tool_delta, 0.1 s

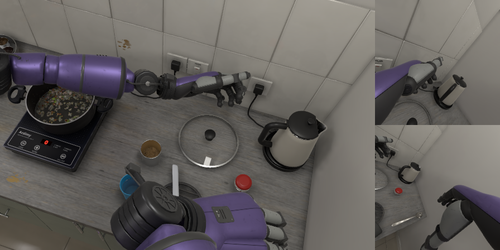R 150 811 178, 15 98 -17, 94 -8 34, 168, tips 26 -19 216, 37 182 218, 7 183 219, -22 184 213, -49 181 180. L 239 1010 672, 74 38 -56, -59 -2 -80, 0, tips 113 -167 140, 40 -140 183, 8 -147 195, -23 -137 185, -55 -120 159. Camera 1214, 6 85 52, 100 -7 0

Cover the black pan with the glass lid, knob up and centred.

R500500500500500500500t500500500i500500500m500500500r500500500l500500500 L482506492493485506500t501500500i500500500m500500500r500499500l500500500
